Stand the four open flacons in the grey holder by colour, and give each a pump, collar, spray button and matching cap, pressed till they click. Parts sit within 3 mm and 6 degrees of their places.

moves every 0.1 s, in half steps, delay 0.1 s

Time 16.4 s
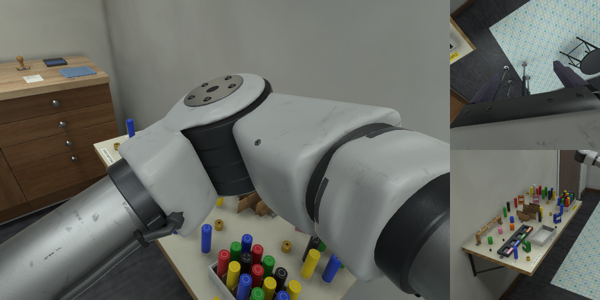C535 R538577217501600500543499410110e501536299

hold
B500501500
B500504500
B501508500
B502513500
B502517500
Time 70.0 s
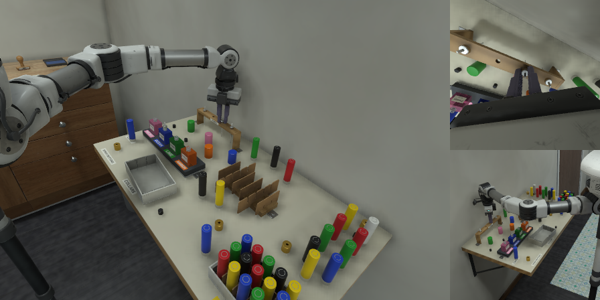C535 R504618459500600500597500476013e420560425

R500448500
R500424500
R500416500
R499420499
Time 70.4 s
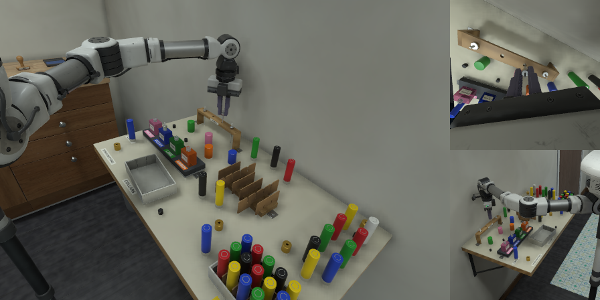C535 R504605459500600501597500476013e420553425

R485438487
R461458466
R440476449
R428488438
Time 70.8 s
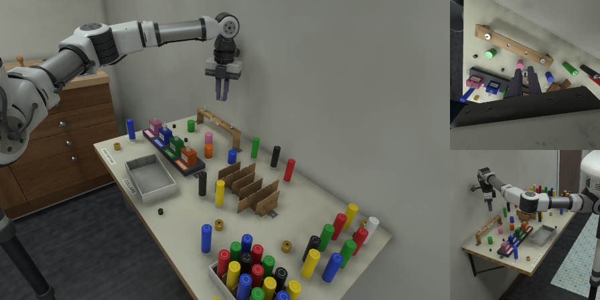C535 R500594456500600501597500476013e416548425

R424498434
R424502434e412506499
R423502433
R424502431
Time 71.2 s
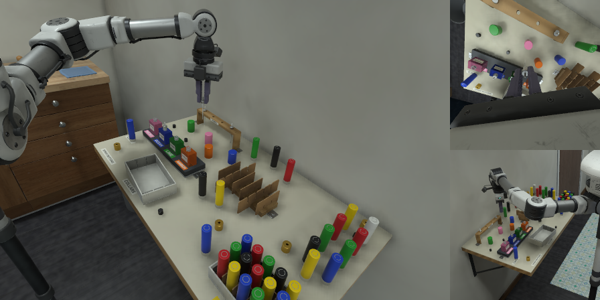C535 R483592441501600501597500476013e391547425

R429510437
R440520446499502501500
R457526461
R476526479
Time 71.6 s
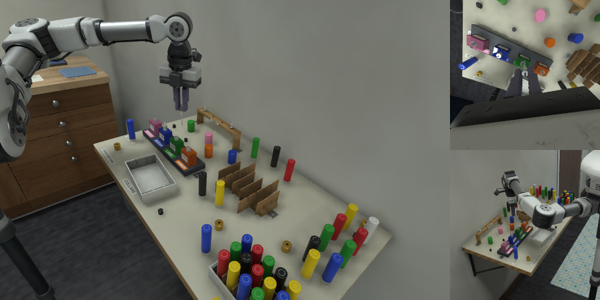C535 R469595428500600501597500475013e378549422

R489520491
hold
hold
hold
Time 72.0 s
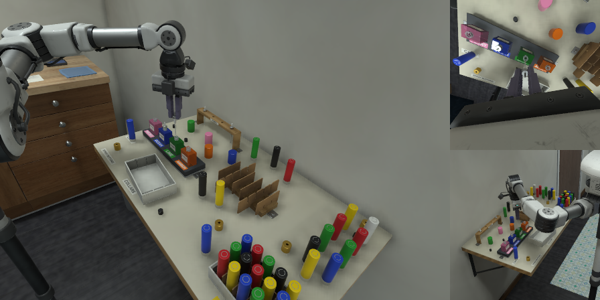C535 R466598426500600501597500475013e376550422

hold
hold
R501498501
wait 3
R500504500
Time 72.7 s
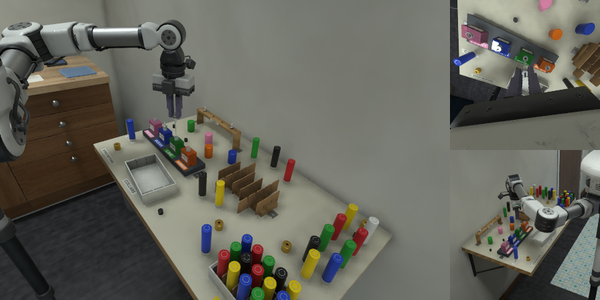C535 R467598426500600501597500475013e376550422

R500510500
R501512501
R501512501
R500516500
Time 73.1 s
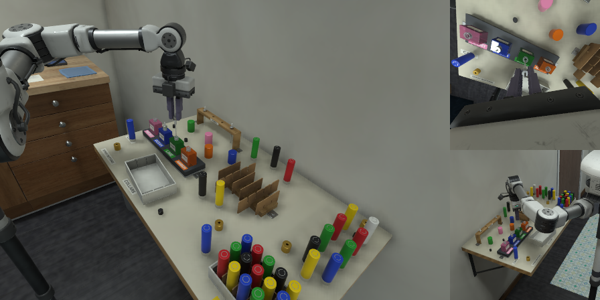C535 R467600427500600501597500475013e376551422

R500522497
R499534499
R500544500
R500542500
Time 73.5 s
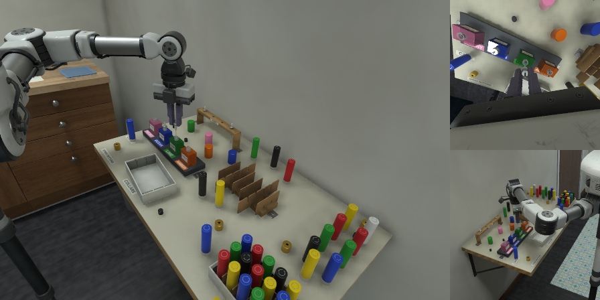C535 R467607426500600500597500475013e376555422

R500536500
R500528500
R500522500
R500518500
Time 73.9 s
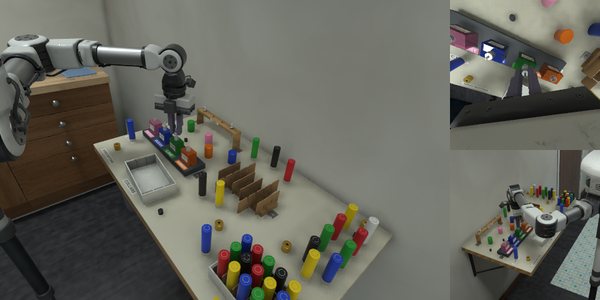C535 R467614426500600501597500475013e376558423

R500516500
hold
R500502500
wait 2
R500500500500500500520
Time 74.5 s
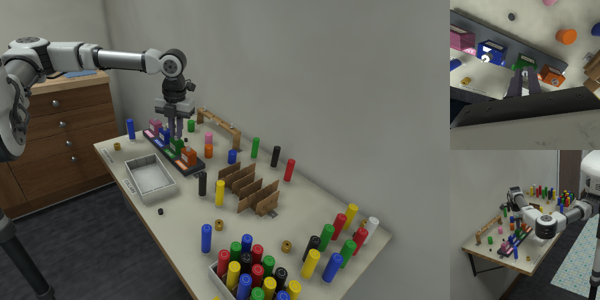C535 R467616426500600501597500475013e376559423

hold
hold
hold
hold
hold
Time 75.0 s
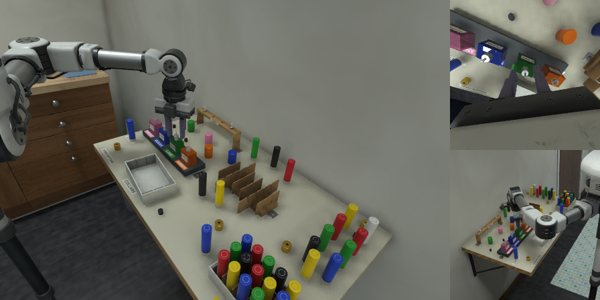C535 R467616426500600501597500475033e376559423

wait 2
R501482501
R507464505
R530452516
R558452528
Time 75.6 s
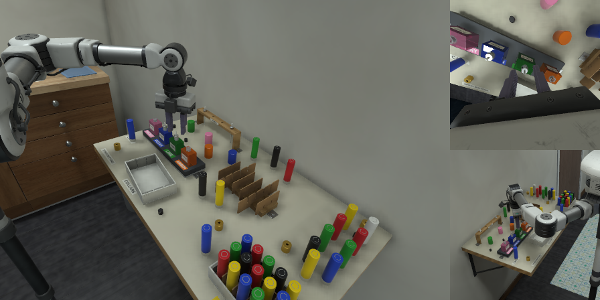C535 R469609428500600501597500475033e379556423

R582468539
R591488544
R594498544
R595500546
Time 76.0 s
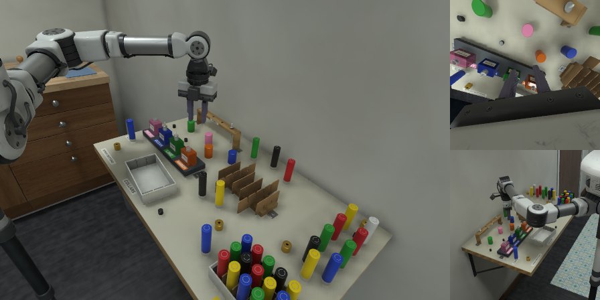C535 R488605437500600500597500475033e398553426

R595504546
R591510544
R577526538
R559542530
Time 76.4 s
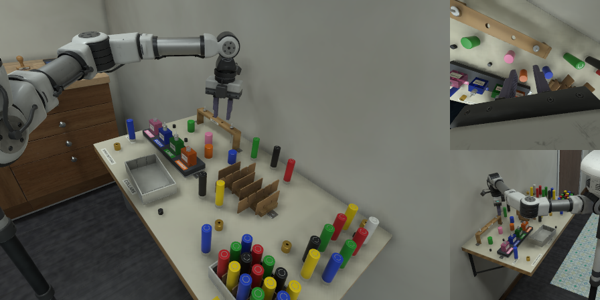C535 R505606445500600500597500475033e415554426

R539548522501498499500
R522548512
R510534505
R501522501
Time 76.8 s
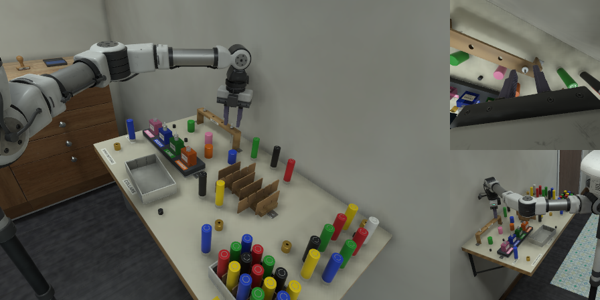C535 R513616449500600500597500476033e425559424

R500510500
R500504500
hold
hold
R500500500500500500467
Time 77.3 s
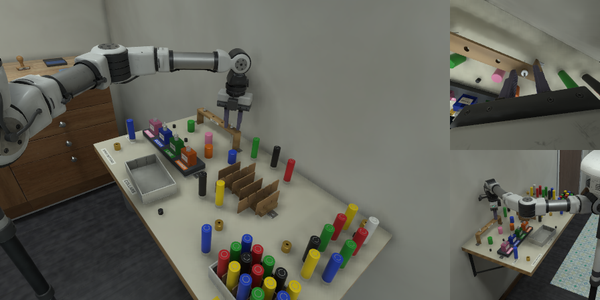C535 R513618449500600500597500476033e425560424

hold
hold
hold
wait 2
R500496500
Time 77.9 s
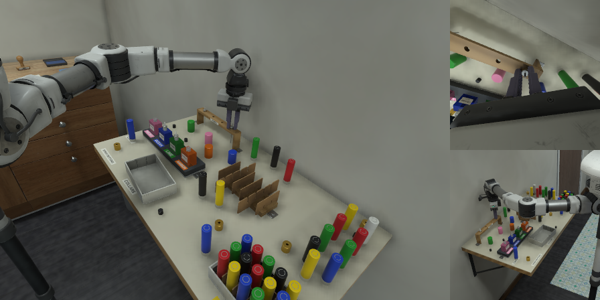C535 R513618449500600500597500476013e425560424

R500482500
R500462500
R501436501
R500418500
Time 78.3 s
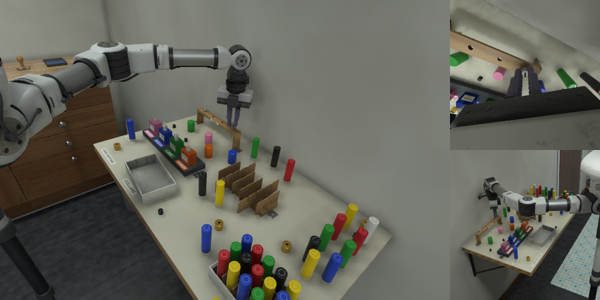C535 R513612449500600500597500476013e426556424

R499418499
R493432493
R473458470
R451480449
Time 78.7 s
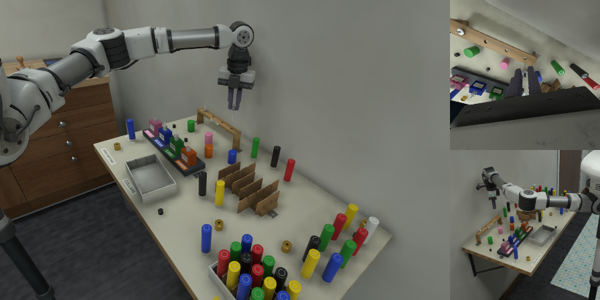C535 R512597448500600500597500476013e425549423

R437494436e420500513
R433500429e420504510
R430502426e425502506
R430502426e426500502
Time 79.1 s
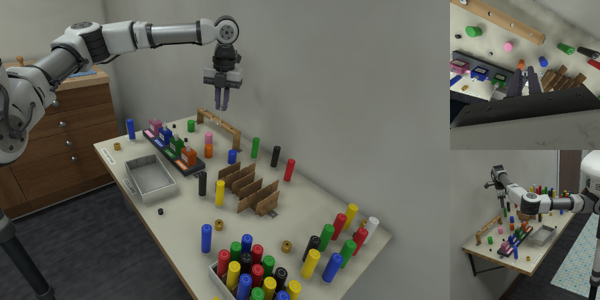C535 R498595433501600501597500476013e406548426

R430500426e429500499
R433500426
R440504433
R449508444
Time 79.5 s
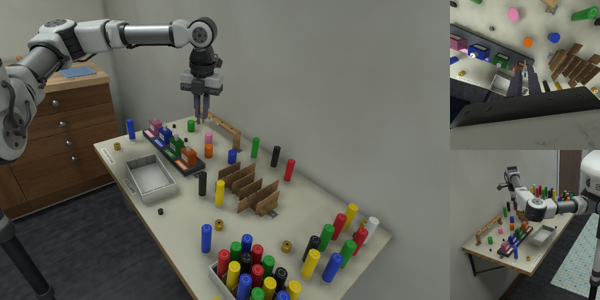C535 R484594418501600501597500476013e392548425

R469516466497502500500
R488520487
R497514497500500500500
hold
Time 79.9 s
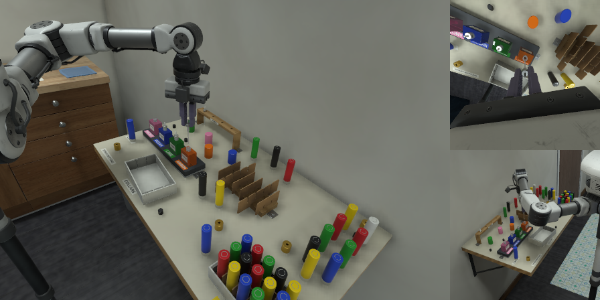C535 R478597412501600500597499475013e388549425

hold
hold
R501506501
R501510501
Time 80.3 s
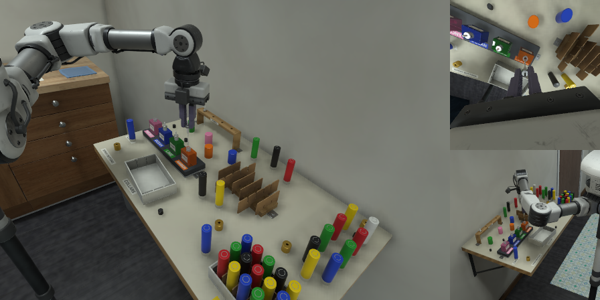C535 R478598412501600501597500475013e388550425

R500512500
R500512500
R500516500
R500522500
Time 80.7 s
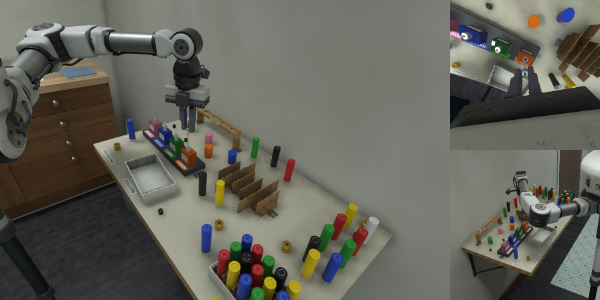C535 R478601412501600501597500475013e388551425

R500534500
R500544500
R500542500
R500536500
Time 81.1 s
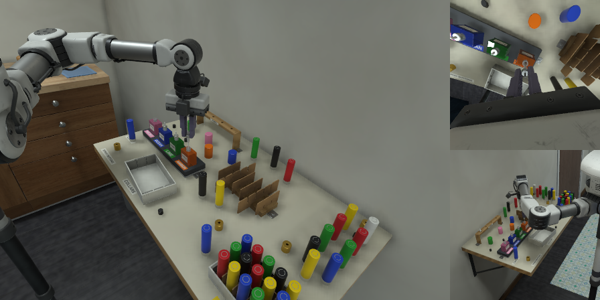C535 R478609412500600500597500475013e388555425

R500528500
R500522500
R500518500
R500514500
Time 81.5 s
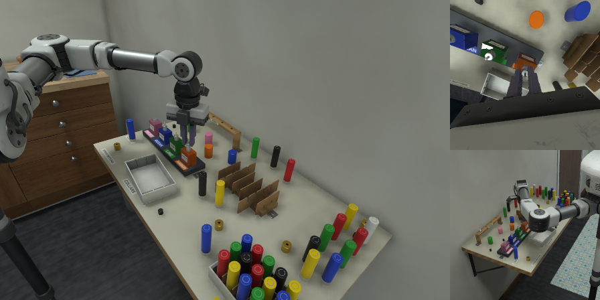C535 R478614412501600501597500475013e388557426

R500508500
hold
hold
R500500500500500500520
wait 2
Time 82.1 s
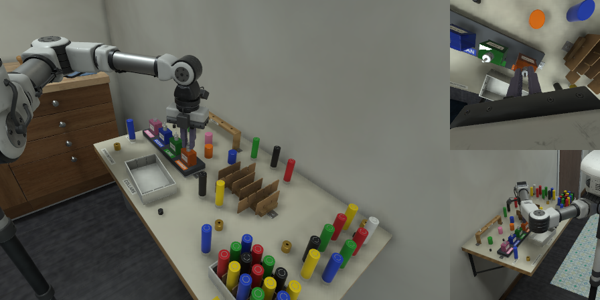C535 R478616412501600501597500475013e388558426

hold
hold
hold
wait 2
R501486510
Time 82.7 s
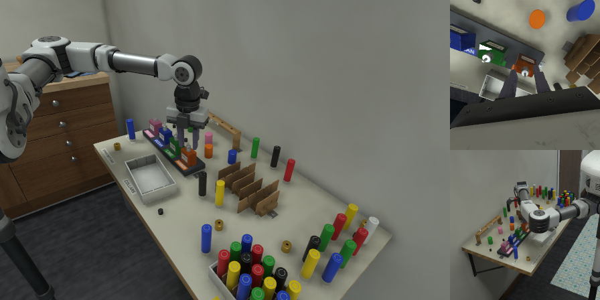C535 R478616412501600501597500475033e388558426

R504472526
R507466556
R510470583
R512478597
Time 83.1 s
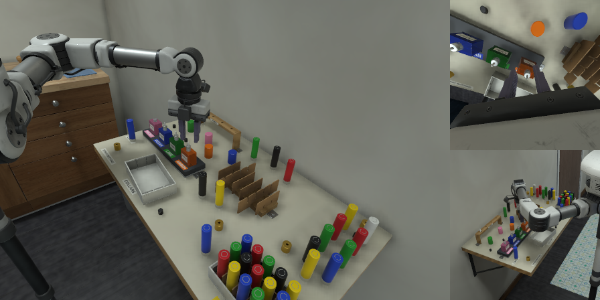C535 R479610420501600500597500475033e388555425

R513488601
R512496603500500500500
R512500603
R515502603
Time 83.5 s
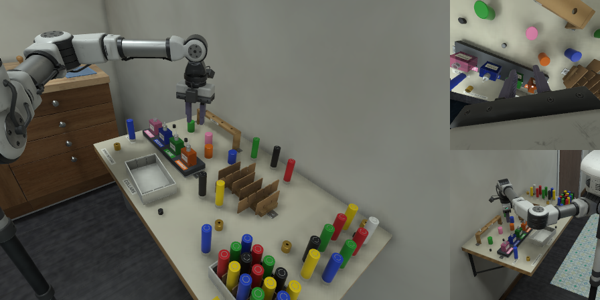C535 R482608442500600500597500475033e393555426

R513504604
R512508603
R512514600
R513522588
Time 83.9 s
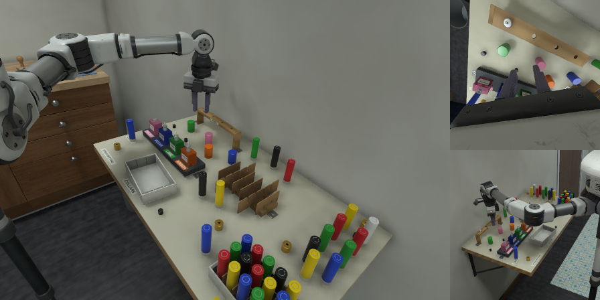C535 R484608462500600499597500475033e401556427

R511526574
R506530557
R504530540
R505526523
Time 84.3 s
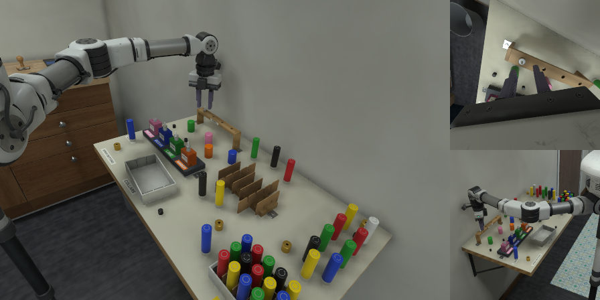C535 R486614479500600500597500475033e413559426

R504518510
R501510501
hold
hold
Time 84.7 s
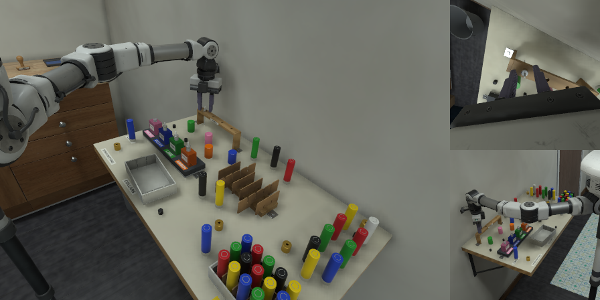C535 R487617481500600500597500475033e414561426

hold
R500500500500500500467
hold
hold
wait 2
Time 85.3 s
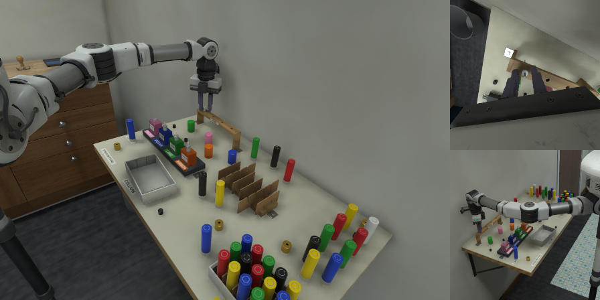C535 R487617481500600500597500475017e414561426

hold
R500490500
R500474500
R500450500
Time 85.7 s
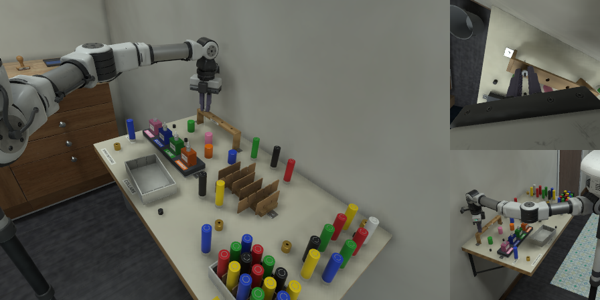C535 R487617481500600500597500475013e414560426

R500424500
R500414500
R497422500
R479444489
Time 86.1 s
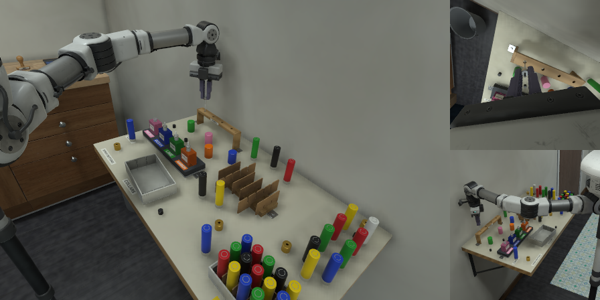C535 R487602481500600500597500475013e415553426

R450470472
R427488458
R416498452
R413502449e390506492
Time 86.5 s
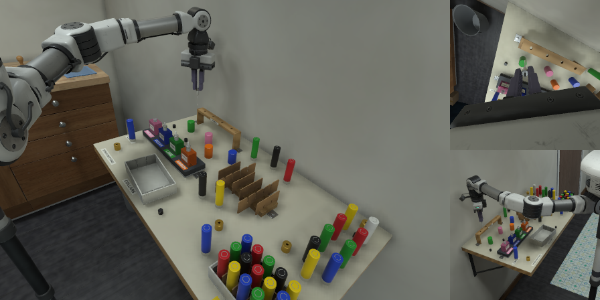C535 R475594474501600501597500475013e396548426

R413502449e396510486
R413500449
R413500449
R417502451
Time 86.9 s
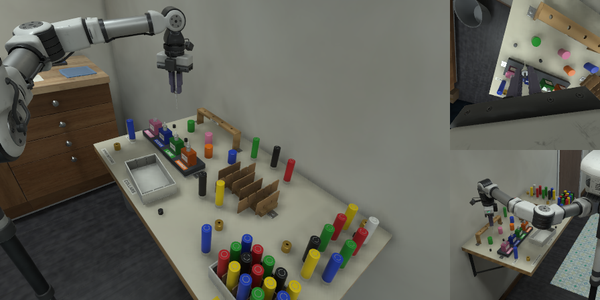C535 R457594464500600501597500475013e374550421

R426506457
R448512469
R475518485
R493518495
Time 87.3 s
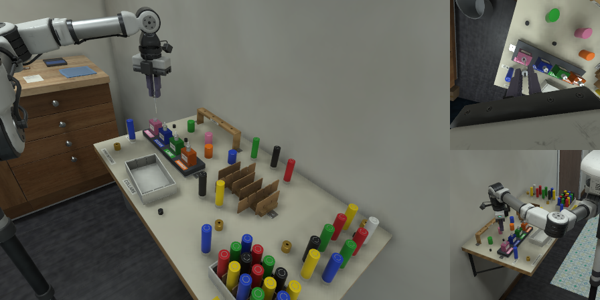C535 R443596456500600501597500475013e362551416

R500510500
hold
hold
R500506500500502500500
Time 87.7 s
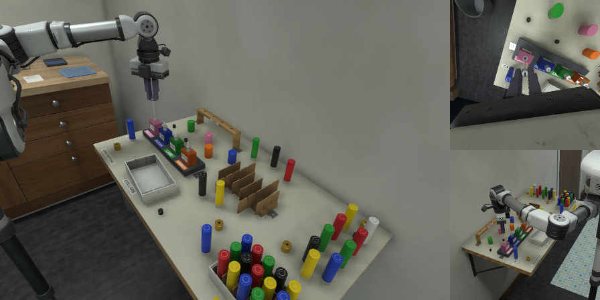C535 R443598456500600500597500475013e362552416

R501510501
R501512501
R500512500
R500516500
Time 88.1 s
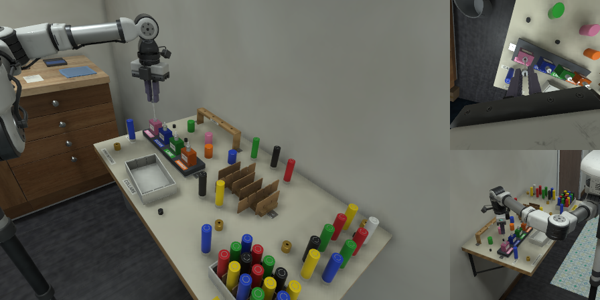C535 R443600456500600500597500474013e362553416

R500522500
R500534500
R500544500
R500542500
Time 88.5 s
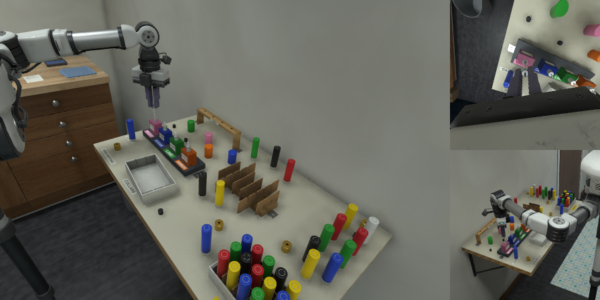C535 R443607456500600500597500474013e361557416

R500536500
R500528500
R500522500
R500518500
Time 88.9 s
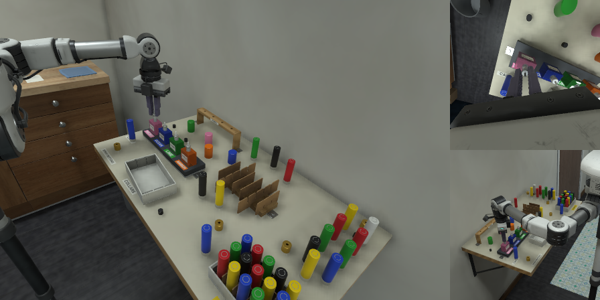C535 R443614456500600500597500474013e361560417

R500516500
hold
R500502500
hold
hold
R500500500500500500520
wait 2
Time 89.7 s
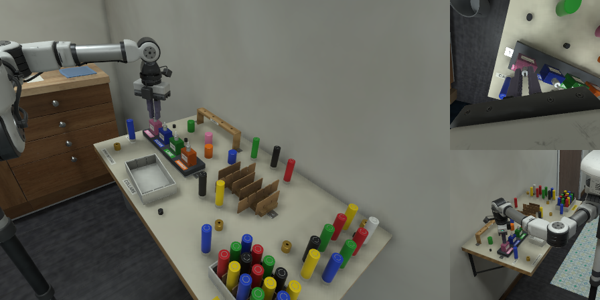C535 R443616456500600500597500474013e361561417

hold
hold
hold
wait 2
R501484499500500500506
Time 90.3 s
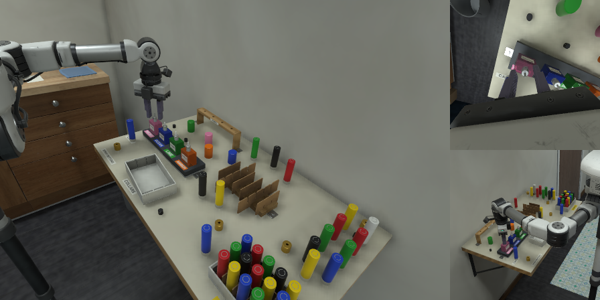C535 R443616456500600500597500474033e361561417

R505466493
R519456467
R536458438
R548470419
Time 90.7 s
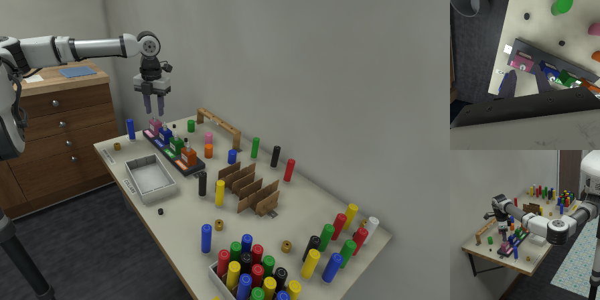C535 R446608451500600501597500474039e362556417

R552482412
R553492409
R553498409
R554500408
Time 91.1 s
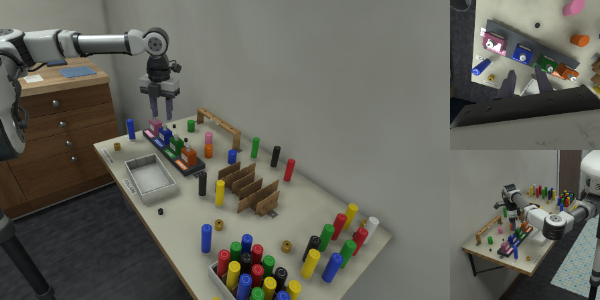C535 R457605432500600501597500474039e368553419

R554500408
R554500408
R553500409
R553500409500498500500
